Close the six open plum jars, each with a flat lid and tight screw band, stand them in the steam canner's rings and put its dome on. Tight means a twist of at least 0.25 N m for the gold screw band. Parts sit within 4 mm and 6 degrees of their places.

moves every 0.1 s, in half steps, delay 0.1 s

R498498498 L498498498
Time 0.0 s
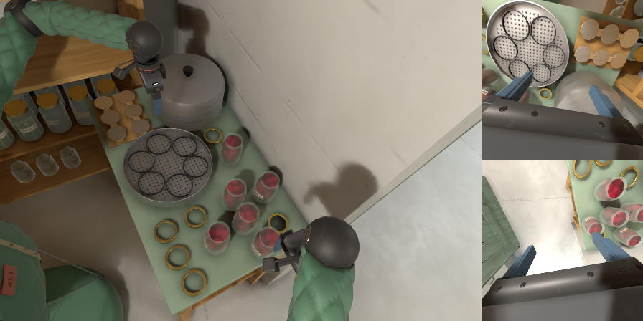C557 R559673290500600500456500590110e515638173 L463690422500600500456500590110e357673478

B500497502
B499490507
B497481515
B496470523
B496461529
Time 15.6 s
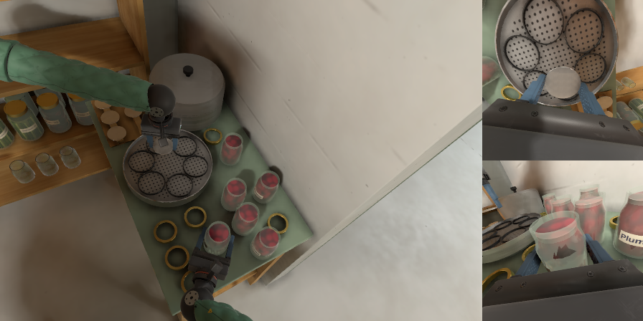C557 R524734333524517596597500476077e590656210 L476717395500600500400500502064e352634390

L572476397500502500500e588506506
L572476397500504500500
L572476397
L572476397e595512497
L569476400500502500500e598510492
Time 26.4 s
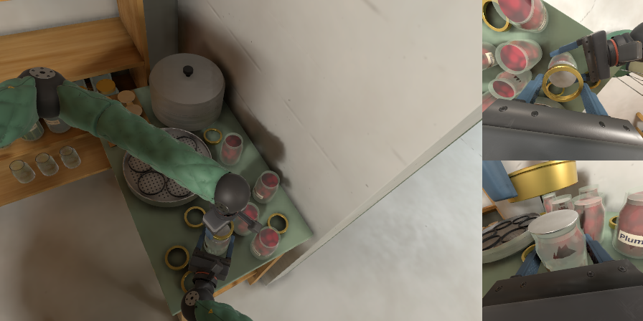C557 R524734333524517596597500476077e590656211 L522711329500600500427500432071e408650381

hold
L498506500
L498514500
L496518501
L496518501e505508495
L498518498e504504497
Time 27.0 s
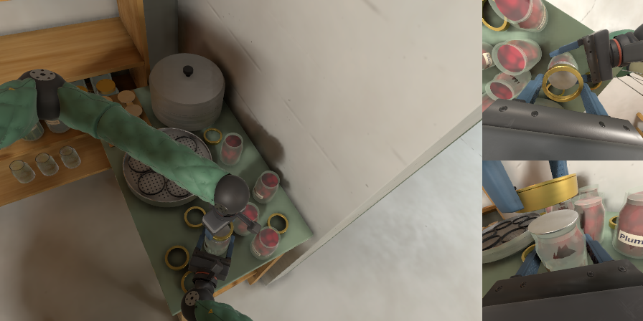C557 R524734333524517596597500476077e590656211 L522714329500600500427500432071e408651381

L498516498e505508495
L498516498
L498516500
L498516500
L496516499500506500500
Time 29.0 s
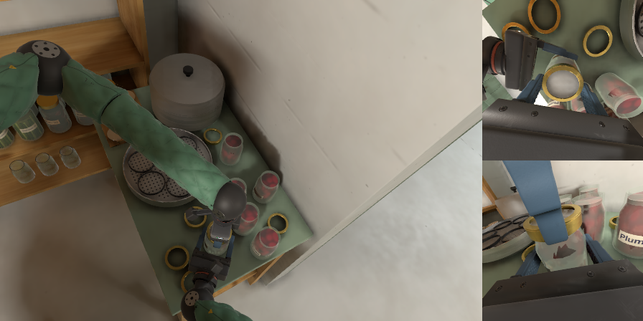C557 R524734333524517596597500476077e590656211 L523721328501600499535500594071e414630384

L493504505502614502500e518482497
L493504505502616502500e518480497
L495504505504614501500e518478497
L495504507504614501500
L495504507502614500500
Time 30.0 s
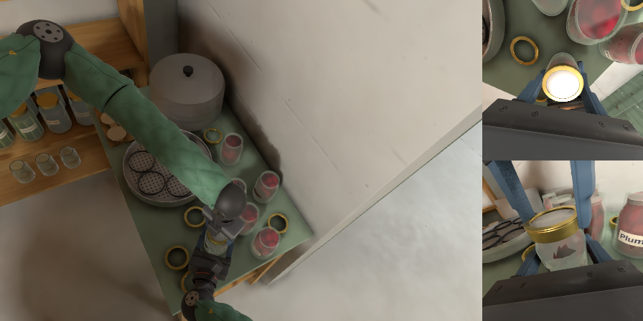C557 R524734333524517596597501476077e590656211 L522722328500600499569500428071e419620384

L497502505502610500500
L497502505502602498500e512490496
L499502504502590500511
L498502502502558500500
hold
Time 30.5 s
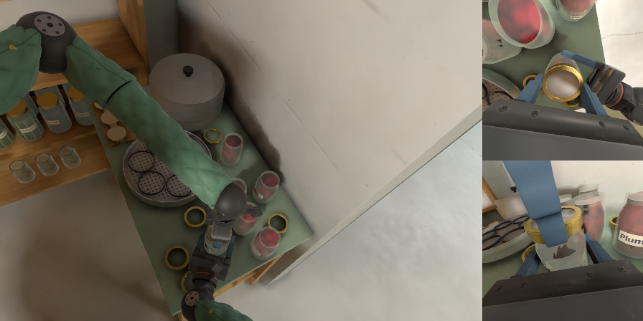C557 R524734333523517596597501476077e590656211 L522722329499600500481500402071e421615383

hold
L498496500500496498500
L496494499500468498500
L496494499500432500500e498512500
L496494499500408500500
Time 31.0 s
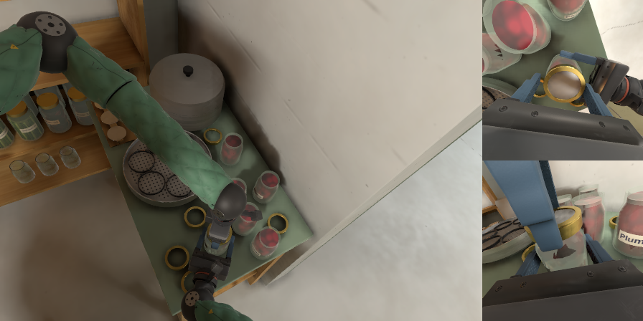C557 R524734333524517596597501476077e590656210 L522722329500600500482500402082e421615384

L498496498500398500500
L496498499500394500500e500524498
L498498500500392500500
L498498500500392500500
L496498501500390500500e498524498
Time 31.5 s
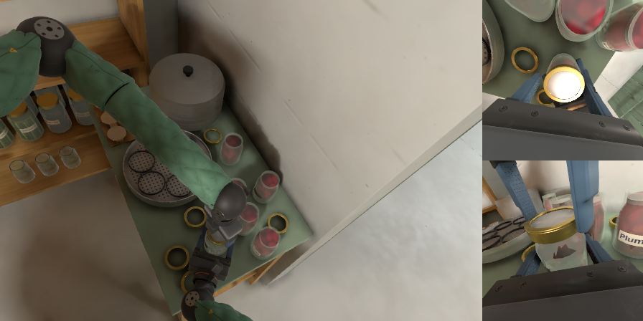C557 R524734333524517596597501476077e590656210 L522722329500600500569500428082e419619384

L496496501502386500500
L498498498500388500500
L498498498500388500500e497534496
L498496500500390500500
L498498498500388500500e499526496
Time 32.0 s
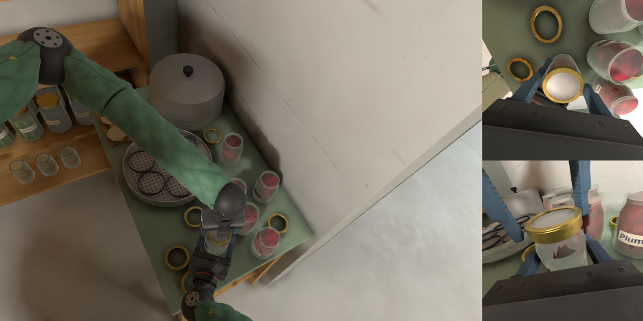C557 R524734333524517596597501476077e590656210 L522722329500600500597500523082e417625384

L496500499500398500500
L498496498500420500460
L498498498500454500460
L498498500500486500460
L496498501500498500460
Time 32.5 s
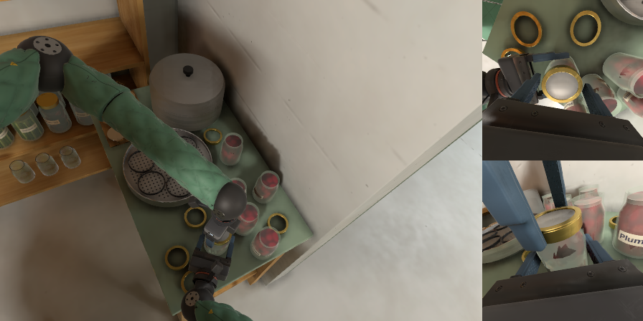C557 R524734333524517596597501476077e590656210 L522722329500600500552500586072e415630384

L498498500502500500490
L498498500502500500490
L498498502500512500490
L496500503500544498500e508492499
L496502501502576498500
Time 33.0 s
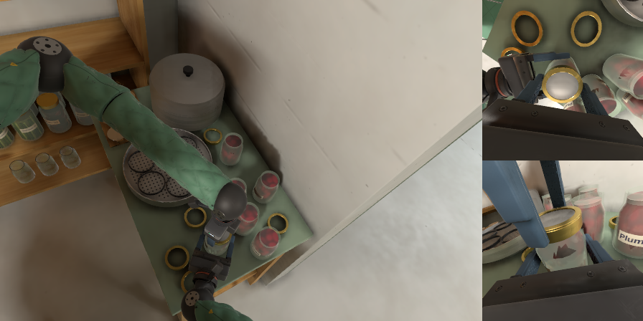C557 R524734333524517596597501476077e590656211 L522722329499600500554501584071e415630384

L498502500502594500500
L498502500502598500500e516482497
L496502501500600500500
L496502499500600500500
L494502499502602500500e510486498
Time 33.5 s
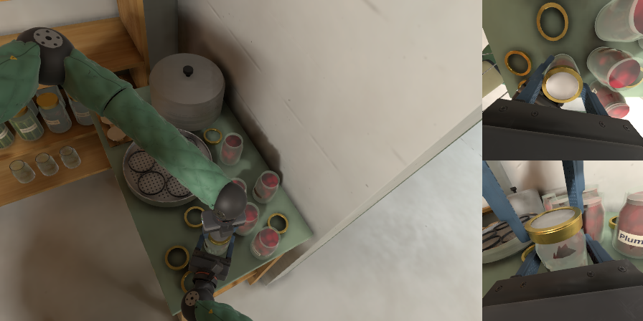C557 R524734333524517596597501476077e590656211 L523722329500600500600500509071e417624384

L494502499500604500500
R498498498500500500500 L494502499500602500500
L494502499500602500500e515486495
L492502501500600502500
L492502501500600502500
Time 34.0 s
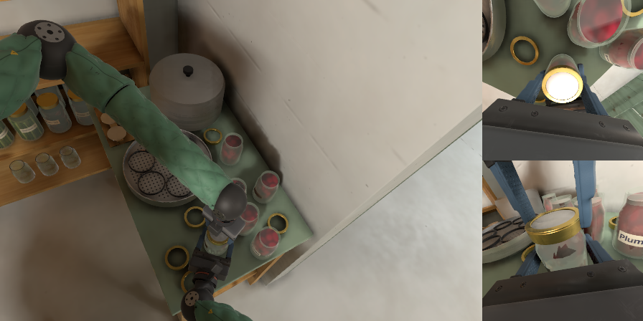C557 R524734333524517596597500476077e590656211 L523722329501600500573500432071e419619384

L492502501500592502500
L492502501502580502500e512494496
L492500501502568502500e512494496
L492500503500552500500e510496496
L492500503500534502500e510498496
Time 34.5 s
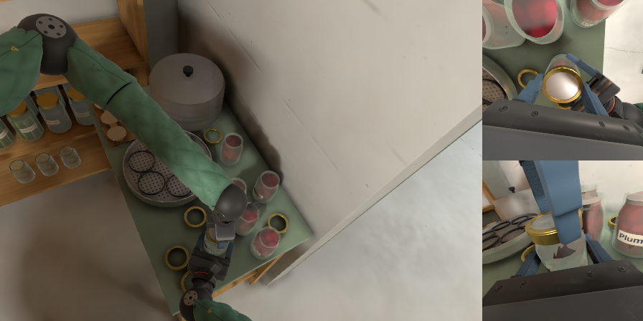C557 R524734333526517595596500474077e589657211 L523722329501600500507500400071e421616384

Le508504497
hold
L496500503502510500500
hold
L494500503
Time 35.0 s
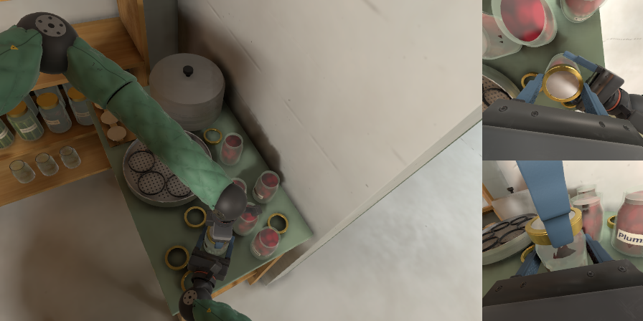C557 R524734333526517595596501473077e589657211 L523722329500600500495500400072e421615383

R498498498500494500519
hold
hold
hold
L496494503
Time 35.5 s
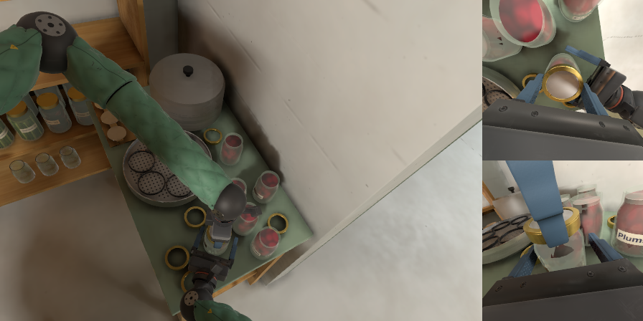C557 R524734333525517595597501474096e590656211 L522722329500600500492500400071e421615384

L496476503
L498448500
L499420496
Re499500506 L495400497e490452504
L492392503e486448504
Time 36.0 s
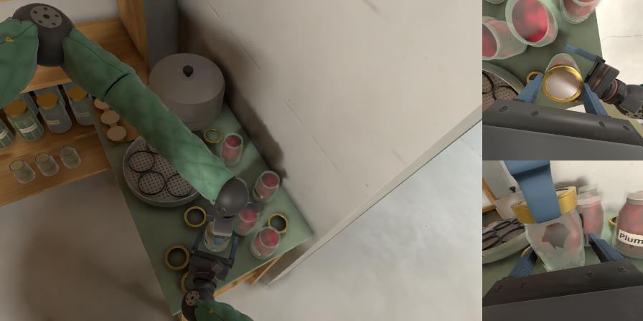C557 R524734333524517596597501476096e590656210 L522714329500600500492500400071e419610384

L480396515500494498500e469450509
L459424537500476498500e448466515
L438450557500458500500e428482520
L426476569500446500500e414496522
L420492572500442500500e410500521
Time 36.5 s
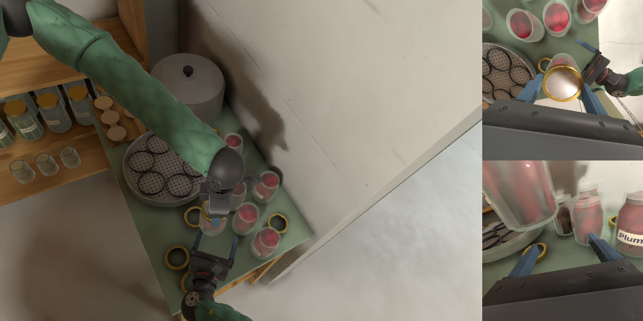C557 R524734333524517596597501476096e590656211 L515693336500600500508500400071e406597388

L420502572500440500500e411506516
L424498569500440500500e417506511
L424498569500442500500e418508507
L422496571500440500500e412508506
L422500569500440500500e414514504
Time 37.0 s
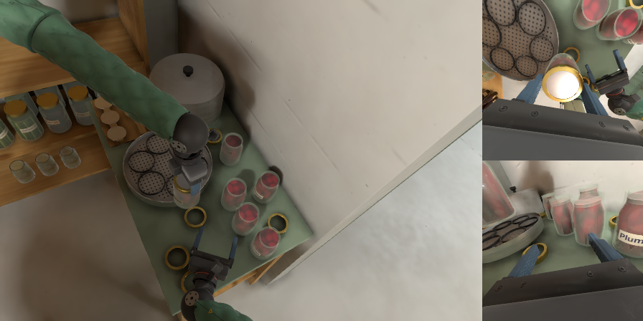C557 R524734333524517596597501476096e590656210 L495693356500600500560500420071e380597393

L424500569500442500500e421508499
L420502572500440500500e420510495
L424496569502440500500e428510493
L426496569502442500500e428508491
L426500567500442500500e436510490
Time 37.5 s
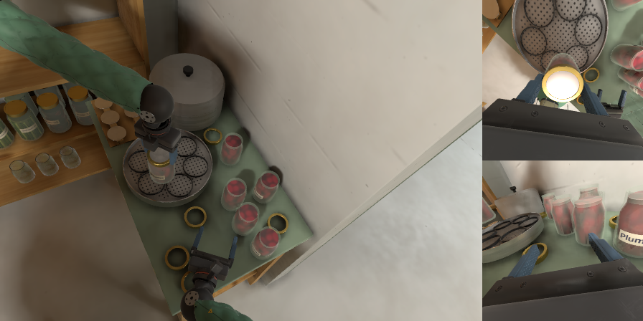C557 R524734333524517596597501476096e590656210 L474695376500600500593500464071e355598392

L427504562498444502500e440516490
L440500556500452500500e456506491
L450518543500470500500
L470522527502488500500
L486526512
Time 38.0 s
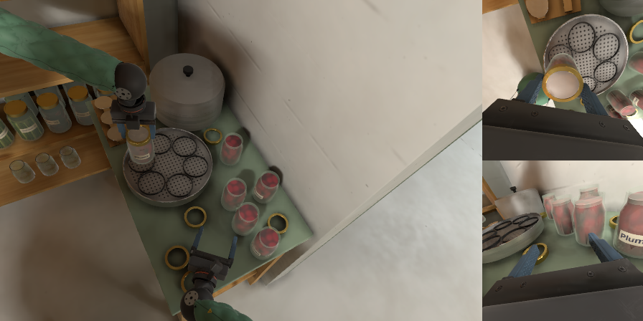C557 R524734333524517596597501476096e590655210 L457698392500600500600500509071e337600389

L500518500
L501508496
hold
L499492496500500500500
hold
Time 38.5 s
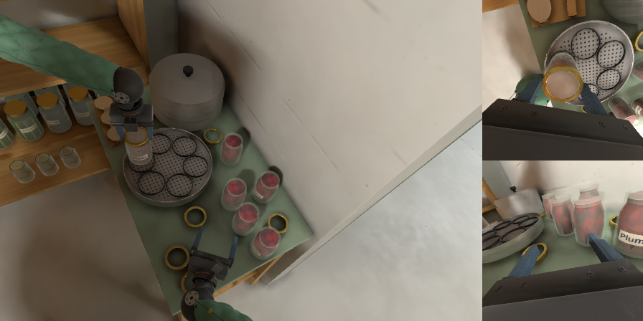C557 R524734333524517596597501476096e590656211 L455704394500600500599500511071e336603389

hold
hold
hold
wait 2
L501490496
L503490493
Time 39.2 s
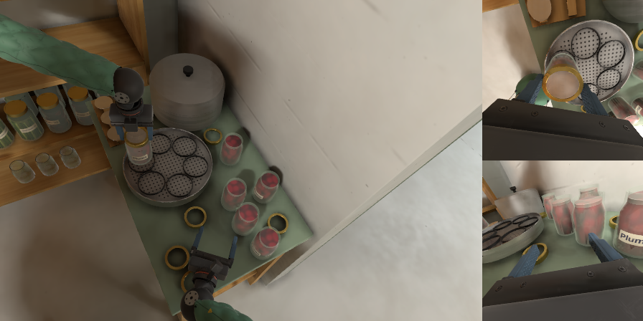C557 R524734333524517596597501476096e590656211 L455704394500600500599500510071e336603389

hold
hold
hold
L500498498
L500502498
L499504496
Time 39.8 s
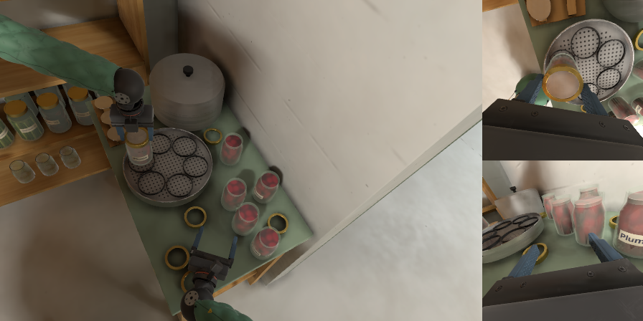C557 R524734333524517596597501476096e590656211 L455704394500600500599500511071e336603389

L499504496
L500504498
L502504498
L501506496
L499506496
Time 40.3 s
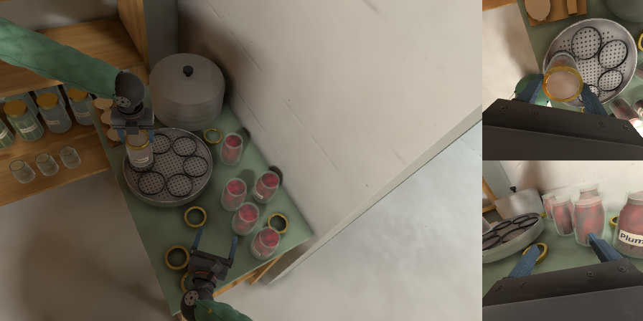C557 R524734333524517596597501476096e590656211 L455708394500600500599500510071e337605389

L499504496
Re499502506 L499504496e521504505
L499504496e521504505
L500502498e521504505
L502502498
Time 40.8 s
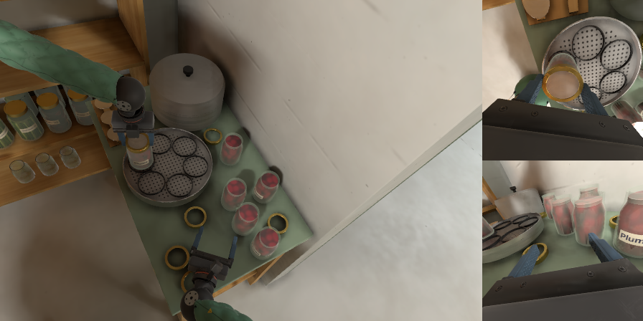C557 R524734333524517596597501476096e590656210 L455711394500600500599500510071e338606389

L499502496
hold
hold
hold
L502498498500500500513
hold
